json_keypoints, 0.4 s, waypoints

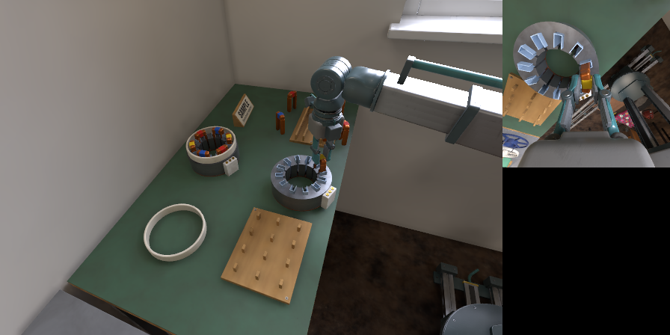R 736 -122 107, 0 0 -100, -76 -65 0, 19. Base. Camera 664 434 620, 33 -63 -70, -92 -38 -9
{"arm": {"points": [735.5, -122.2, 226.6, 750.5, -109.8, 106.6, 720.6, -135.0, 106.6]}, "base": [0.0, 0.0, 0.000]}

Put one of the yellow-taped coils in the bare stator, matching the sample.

{"arm": {"points": [735.4, -122.4, 206.2, 748.3, -111.8, 86.2, 722.8, -133.0, 86.2]}, "base": [-0.1, 0.4, 0.000]}
